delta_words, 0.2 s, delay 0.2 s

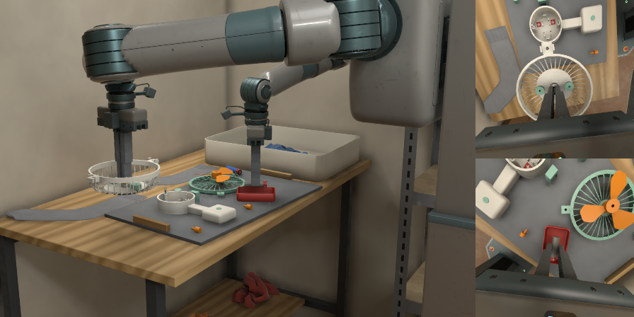R 51 505 1709, 0 100 0, 4 0 100, 16. L -279 420 1477, 0 100 -1, 80 0 -60, 5. Base. Camera 569, 0 25 97, 100 0 0

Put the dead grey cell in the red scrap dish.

R right 1 down 29 tipaway 0 close 16 L right 0 tipaway 0 close 5 B500500500
